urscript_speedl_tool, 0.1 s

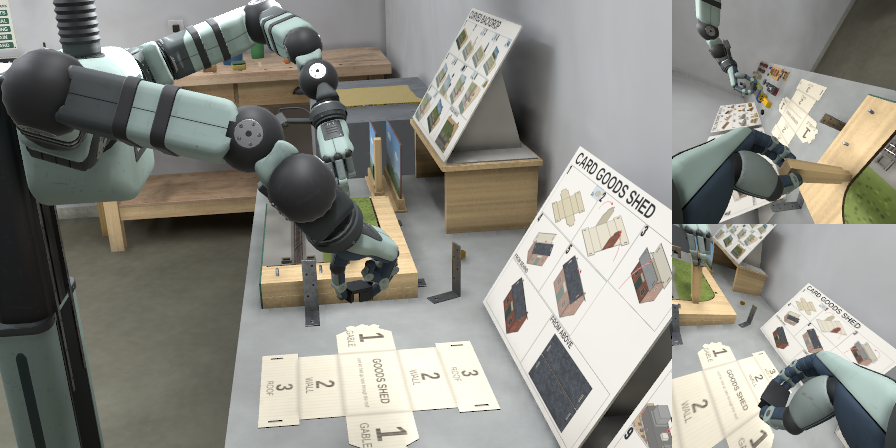R 8 400 847, -14 95 27, 88 0 47, 26, tips 13 17 105, 19 55 105, 5 55 105, -9 37 47. L -13 405 1249, 19 98 0, -9 2 100, 12, tips 12 -29 104, 20 -53 105, 5 -53 105, -8 -32 49. Base. Camera 590, -2 35 94, 100 5 0

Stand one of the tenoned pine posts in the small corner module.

speedl(in_tool([0.000, 0.000, 0.000, 0.00, 0.00, 0.00]), a=5) # right
rq_move(222) # right
set_thumb([0.000, 0.000, 0.000]) # right
set_index([0.000, 0.000, 0.000]) # right
set_middle([0.000, 0.000, 0.000]) # right
set_ring([0.000, 0.000, 0.000]) # right
speedl(in_tool([0.013, 0.000, 0.047, 0.00, 0.00, 0.00]), a=5) # left
rq_move(255) # left
set_thumb([0.000, 0.000, 0.000]) # left
set_index([0.000, 0.000, 0.000]) # left
set_middle([0.000, 0.000, 0.000]) # left
set_ring([0.000, 0.000, 0.000]) # left
set_base([0.000, 0.000, 0.00])
